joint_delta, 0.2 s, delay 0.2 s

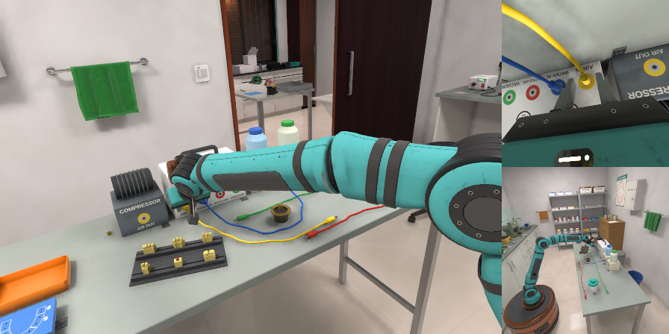R joints -39 23 81 -28 38 42, 844 556 52, 67 17 -72, -24 97 0, 38. Camera 37 513 496, 90 -19 -39, -24 -97 -8

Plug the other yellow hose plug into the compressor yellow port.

R496470495461599598500
